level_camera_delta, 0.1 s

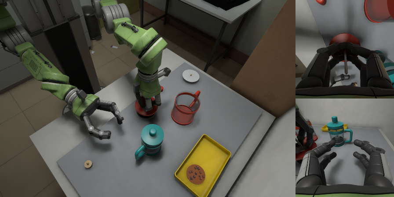R -96 514 254, 82 24 -52, -54 1 -84, 45, tips 18 -31 147, 18 31 146, -18 31 146, -18 -32 146. L 14 528 359, 1 100 -1, 55 -1 -84, 0, tips 18 9 141, 18 0 141, -18 -2 140, -18 7 141. Base. Camera 600, 3 81 59, 100 -4 0

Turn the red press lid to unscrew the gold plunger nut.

R501500500500500500501i500500500m500500500r500500500 L500506501501441501500t500476485i500533472m500533474r500465476 B500500500
